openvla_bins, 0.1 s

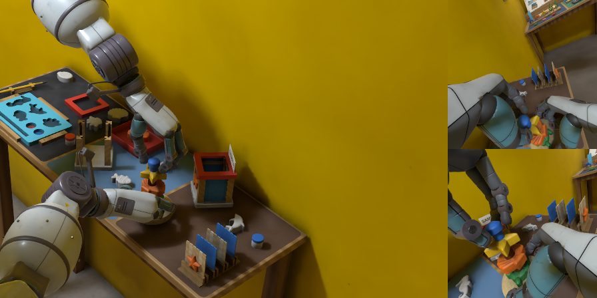R -170 126 1759, 20 7 98, 94 28 -21, 50, tips 25 10 153, 23 105 155, 8 55 84. L -157 25 1696, -10 81 58, -94 -27 22, 31, tips 22 -32 153, 34 -84 155, 8 -84 154. Base. Camera 1166, 10 -81 -58

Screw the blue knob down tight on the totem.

128 128 128 128 128 128 74 128 128 128 128 128 128 128 128 128 128 128 128 128 128 128 48 128 126 128 128 129 128 128 130 128 128 128 128
